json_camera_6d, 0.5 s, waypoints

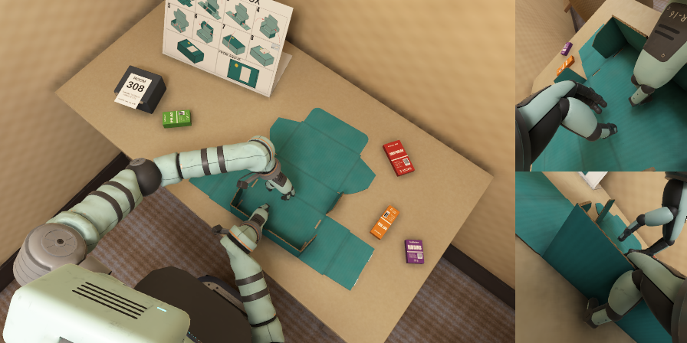R 3 151 1165, 3 32 95, 57 -79 25, 28, tips 13 11 90, 13 68 91, 5 37 63. L 55 60 1146, -14 29 95, -90 -45 0, 31, tips 12 -19 104, 18 -64 106, 3 -61 105. Base. Camera 1144, -1 -37 -93
{"right": {"position": [0.003, 0.151, 1.165], "rotation": [-0.823, -0.530, 0.203, 0.567, -0.786, 0.247], "gripper": 0.028, "thumb": [0.013, 0.011, 0.090], "index": [0.013, 0.068, 0.091], "middle": [0.005, 0.037, 0.063]}, "left": {"position": [0.055, 0.060, 1.146], "rotation": [-0.423, 0.847, -0.324, -0.895, -0.445, 0.004], "gripper": 0.031, "thumb": [0.012, -0.019, 0.104], "index": [0.018, -0.064, 0.106], "middle": [0.003, -0.061, 0.105]}, "base": [0.000, 0.000, 0.000]}

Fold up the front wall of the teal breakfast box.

{"right": {"position": [0.003, 0.155, 1.174], "rotation": [-0.821, -0.528, 0.215, 0.569, -0.784, 0.247], "gripper": 0.029, "thumb": [0.013, 0.010, 0.090], "index": [0.013, 0.068, 0.091], "middle": [0.004, 0.037, 0.062]}, "left": {"position": [0.021, -0.035, 1.131], "rotation": [-0.534, 0.840, -0.098, -0.839, -0.512, 0.181], "gripper": 0.031, "thumb": [0.013, -0.018, 0.105], "index": [0.018, -0.060, 0.105], "middle": [0.003, -0.061, 0.105]}, "base": [0.000, 0.000, 0.000]}
